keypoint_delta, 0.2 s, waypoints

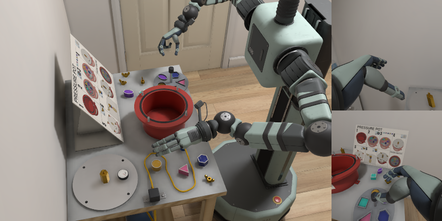R 16 947 1251, 2 74 -67, -100 0 -3, 44, tips 13 11 104, 20 67 106, 5 68 105, -8 34 56. L -11 838 655, -82 57 3, 43 58 69, 81, tips 13 10 103, 18 -89 104, 3 -90 105, -11 -90 102. Base. Camera 1101, 0 73 69, 100 0 0

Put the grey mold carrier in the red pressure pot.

R506538494504501501496499499t500499500i500500500m500500500r500500500 L500500499499499499499499499 B500500500
